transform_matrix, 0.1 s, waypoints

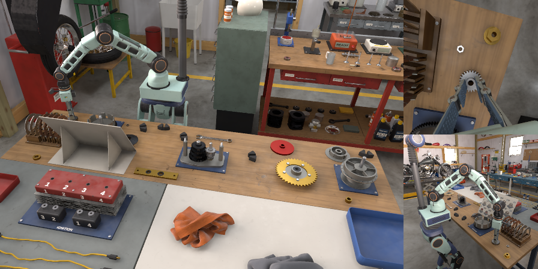R 286 -493 42, -2 0 -100, -89 -46 1, 24. Base. Camera 1823 559 1111, -81 -12 -58, -17 99 3
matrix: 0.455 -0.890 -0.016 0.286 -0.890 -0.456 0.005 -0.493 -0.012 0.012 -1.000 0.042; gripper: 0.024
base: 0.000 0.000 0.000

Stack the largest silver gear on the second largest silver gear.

matrix: 0.455 -0.890 -0.002 0.286 -0.890 -0.455 0.002 -0.493 -0.003 0.001 -1.000 0.061; gripper: 0.001
